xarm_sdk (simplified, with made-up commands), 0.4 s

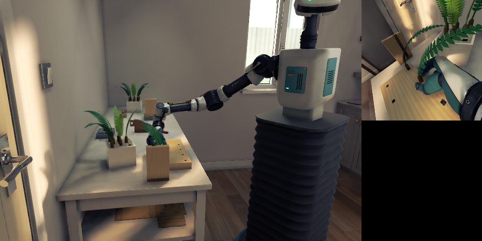R 464 -441 817, 0 79 -61, 100 -1 -1, 25, tips 15 27 124, 24 67 126, 6 67 125, -10 40 66, -21 39 60. Base. Camera 1123 493 1269, -62 -74 -26, -77 64 1
arm.set_servo_cartesian([464.4, -440.9, 817.5, -178.9, -52.6, 88.8])
arm.set_gripper_position(224)
arm.move_thumb(15.1, 26.7, 124.5)
arm.move_index(23.8, 66.9, 125.6)
arm.move_middle(5.7, 67.2, 125.2)
arm.move_ring(-10.0, 40.3, 66.0)
arm.move_little(-21.0, 38.7, 59.8)
base.move(0.0, 0.0, 0.0)

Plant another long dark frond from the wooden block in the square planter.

arm.set_servo_cartesian([464.7, -440.9, 817.4, -178.9, -52.6, 88.8])
arm.set_gripper_position(118)
arm.move_thumb(15.2, 32.8, 124.5)
arm.move_index(23.8, 59.6, 125.7)
arm.move_middle(6.0, 61.1, 125.3)
arm.move_ring(-10.0, 40.2, 65.8)
arm.move_little(-21.0, 38.8, 59.3)
base.move(0.0, -0.2, 0.0)
